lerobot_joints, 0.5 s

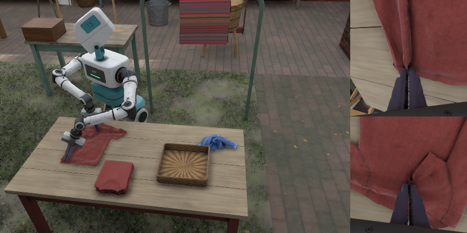R joints 95 -16 -102 76 -74 77 59, 329 162 810, -12 2 -99, 49 -87 -8, 4. L joints 79 47 -87 84 76 -55 73, 642 231 807, 46 -22 -86, -44 79 -43, 4. Torso joints 278. Base. Camera 1249 1596 2106, -62 -50 -60, -61 79 -3
{"right_j1.pos": 95.3, "right_j2.pos": -15.9, "right_j3.pos": -102.2, "right_j4.pos": 75.7, "right_j5.pos": -74.2, "right_j6.pos": 76.9, "right_j7.pos": 59.2, "right_grip.pos": 3, "left_j1.pos": 79.3, "left_j2.pos": 46.7, "left_j3.pos": -87.0, "left_j4.pos": 84.0, "left_j5.pos": 75.6, "left_j6.pos": -54.6, "left_j7.pos": 73.4, "left_grip.pos": 3, "t1.pos": 277.8, "forward.pos": 0.0, "left.pos": 0.0, "turn_left.pos": 0.0}

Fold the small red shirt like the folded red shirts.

{"right_j1.pos": 95.1, "right_j2.pos": -16.7, "right_j3.pos": -102.4, "right_j4.pos": 75.0, "right_j5.pos": -74.3, "right_j6.pos": 76.8, "right_j7.pos": 59.3, "right_grip.pos": 14, "left_j1.pos": 78.8, "left_j2.pos": 48.4, "left_j3.pos": -86.8, "left_j4.pos": 85.0, "left_j5.pos": 75.8, "left_j6.pos": -54.2, "left_j7.pos": 72.6, "left_grip.pos": 14, "t1.pos": 277.8, "forward.pos": -0.1, "left.pos": 0.0, "turn_left.pos": 0.0}
